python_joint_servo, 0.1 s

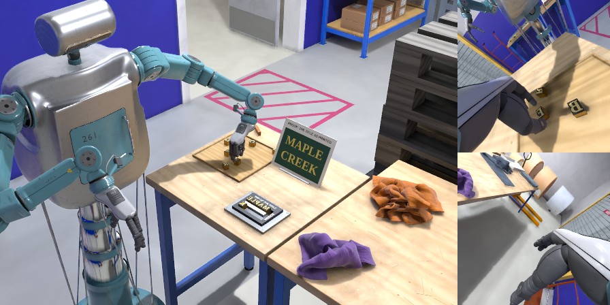R joints 60 42 -58 126 39 -97 65, 449 -164 279, 0 0 -100, 100 0 0, 96, tips 15 -12 123, 21 106 124, 4 106 125. L joints -39 58 25 69 108 -80 -123, 148 562 41, 0 0 -100, -25 97 0, 20, tips 15 -22 124, 15 -72 125, 7 -43 74. Torso joints 450. Base. Camera 1453 -781 1274, -60 59 -54, 71 71 -1
right.servo_j([1.042, 0.738, -1.010, 2.194, 0.687, -1.692, 1.139])
right.gripper.move(0.096)
right.move_thumb(0.015, -0.012, 0.123)
right.move_index(0.021, 0.106, 0.124)
right.move_middle(0.004, 0.106, 0.125)
left.servo_j([-0.685, 1.005, 0.441, 1.202, 1.885, -1.401, -2.140])
left.gripper.move(0.020)
left.move_thumb(0.015, -0.022, 0.124)
left.move_index(0.015, -0.072, 0.125)
left.move_middle(0.007, -0.043, 0.074)
torso.move(0.450)
base.move(0.000, 0.000, 0.000)

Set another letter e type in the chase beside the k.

left.servo_j([-0.643, 0.998, 0.402, 1.167, 1.875, -1.397, -2.159])
left.gripper.move(0.018)
left.move_thumb(0.015, -0.024, 0.124)
left.move_index(0.015, -0.070, 0.125)
left.move_middle(0.007, -0.043, 0.073)
